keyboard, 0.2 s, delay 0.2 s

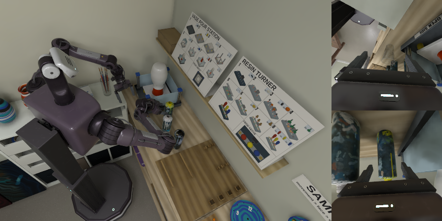R 79 1033 849, 71 62 35, -44 0 90, 82. L -189 1012 916, 32 86 -39, 68 8 73, 110. Base. Camera 1174, 7 78 63, 100 -9 0

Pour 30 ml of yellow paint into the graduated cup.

R> d3 f3 w1
